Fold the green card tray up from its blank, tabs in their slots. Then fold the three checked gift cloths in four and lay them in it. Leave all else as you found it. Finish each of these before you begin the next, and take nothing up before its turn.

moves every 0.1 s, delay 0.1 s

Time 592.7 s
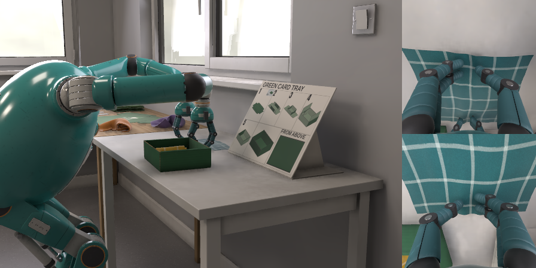C510 R502591689500600500593501537020t500481645i512518646m488518646e493532615 L484593732500600500593500536020t500520645i512482646m488482646e423518773

R500504500 L500504500
R500504499 L500503500
R500505499 L500504500
Rm500500501
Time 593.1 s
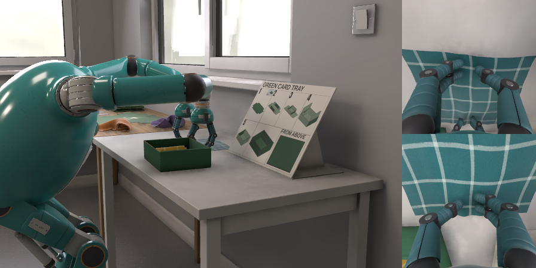C510 R502592689500600500593500537020t500481645i512518646m488518646e493532615 L484594732500600500593500536020t500519645i512482646m488482646e423518773

Ri500501501
Lm500499501
hold
Rt500504500i500497501m500497501 Lt500496500i500503501m500503501
Rt500505500i500496500m500496500 Lt500495500i500504500m500504500
Ri500496500m500496500 L500503501m500504500
Rt500505500i500495500m500495500 Lt500495500i500505500m500504500
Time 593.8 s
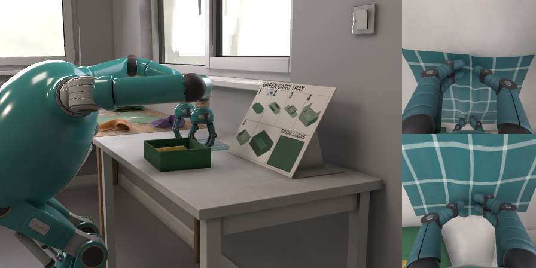C510 R502592689500600500593500537014t500484645i512515646m488515646e493532615 L483594732500600500593500536014t500516645i512485646m488485646e423518773

R499504499t500505500 Lt500496500m500504500
Ri500496500m500496500 Lt500496500i500504500m500504500
Rt500505500i500496500m500496500 Lt500496500i500504500m500504500
Rt500505500i500496500m500496500 Lt500496500i500504500m500504500
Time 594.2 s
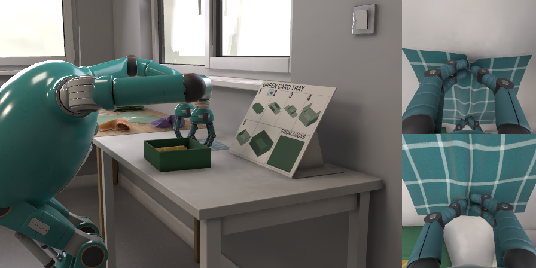C510 R502592689500600500593500537005t500488645i512510646m488510646e493532615 L483594732500600500593500536005t500511645i512489646m488489646e423519773

R501504500t500505500i500496501m500496501 Lt500496500i500504500m500504500
Rt500505500i500496501m500496501 L501504501t500496500i500504500m500504500
Rt500506500i500495500m500495500 Lt500496500i500504500m500504500
Rt500507499i500494499m500494499 Lt500496500i500505500m500505500
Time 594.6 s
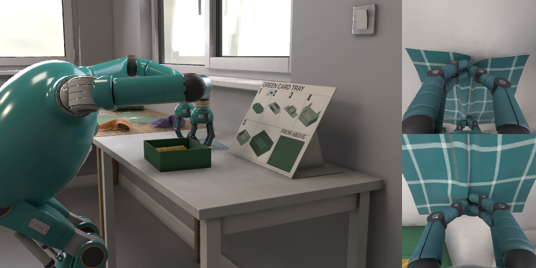C510 R502592689500600500593500537000t500490647i512507647m488507647e493532615 L484594732500600500593500536000t500508645i512492647m488492647e423519773

Rt500502498i500493499m500493499 L500504501t500501500i500505500m500505500
R501505500t500507497i500495498m500495498 Lt500501500i500501500m500505500
Rt500510496i500494497m500493497 L500504501m500506499
R500504499t500513495i500494497m500492497 Lt500494498i500503498m500503498
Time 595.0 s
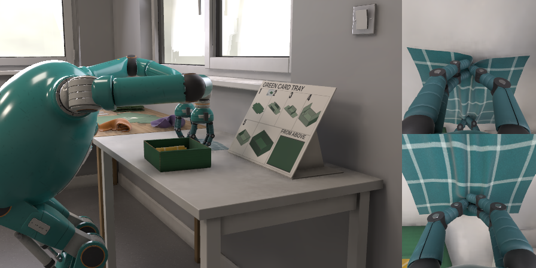C510 R502592689500600500593500537000t500491647i512503647m488505647e493532615 L484594732500600500593500536000t500509646i512494647m488495647e423518773

L500503501t500491496i500506497m500504497
R501504499500500500500 Lt500489496i500508497m500505497
hold
L500503501
hold
L500504501
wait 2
R500502500t500512494i500495497m500491496 L500501500t500491496m500506498
R500499500 L500499500
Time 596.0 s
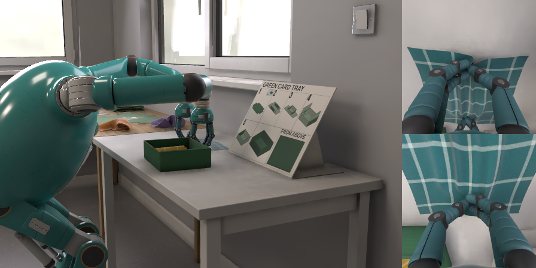C510 R502592689500600500593500537000t500492646i512502646m488505647e493532615 L484594732500600500593500536000t500507646i512494647m488496646e423518773

R500496500 L500496500t500490495m500506497
R500494500 L500494500i500508496
R500493500t500510496 L500493500i500509496
R501493500 L500494500
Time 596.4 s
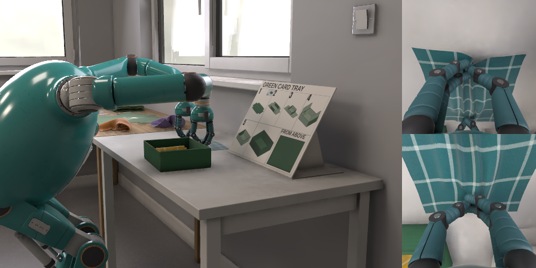C510 R502590689500600500593500537000t500494645i512500645m488505647e493532615 L484592732500600500593500536000t500505645i512494647m488499645e423518773

R501493500 L500494500
R500494500 L500494500
L500496500
hold
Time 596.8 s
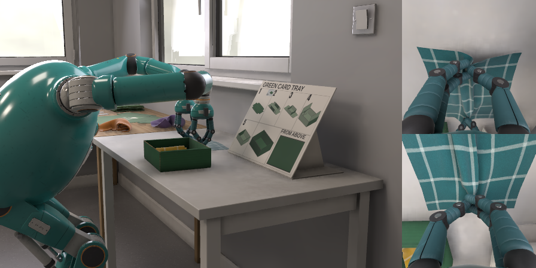C510 R502587689500600500593500537000t500495646i512501645m488506648e493530615 L484590732500600500593500536000t500505645i512494647m488499645e423517773

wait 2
R500497501 L500497500
R500494501 L500494500
R500491501 L500491500
R500491500 L500490501
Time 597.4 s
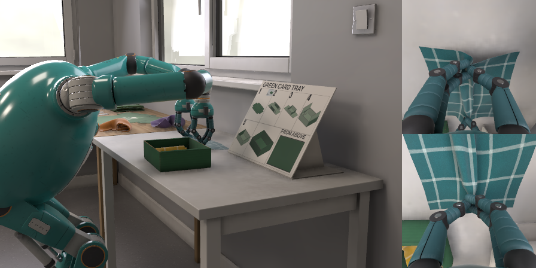C510 R502586689500600500593500537000t500495646i512501645m488506648e493530615 L484588732500600500593500536000t500505645i512494647m488499645e422516773

R501490500 L501490501
R501489501 L501490501
R501488502 L501489501
R501488502 L501488501
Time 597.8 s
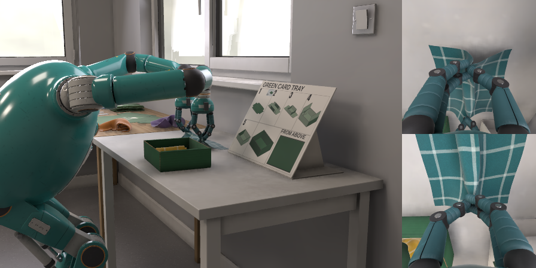C510 R502582689500600500593500537000t500495646i512501645m488506648e493528616 L484584732500600500593500536000t500505645i512494647m488499645e422514772

R501488501 L501487501
R501488501 L502487501
R502487502 L502487502
R502487503 L502487502
